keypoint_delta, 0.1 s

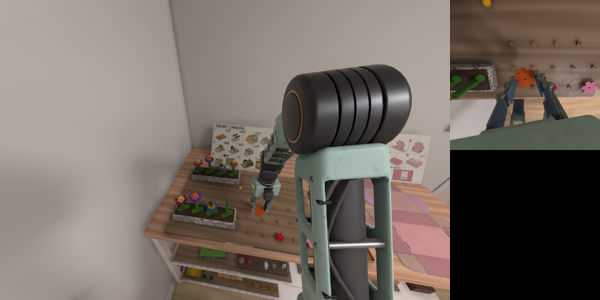R 157 607 400, -1 100 0, 100 1 9, 45. Base. Camera 719, 0 58 82, 100 0 0

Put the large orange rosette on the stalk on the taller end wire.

R462463501514500497486500502
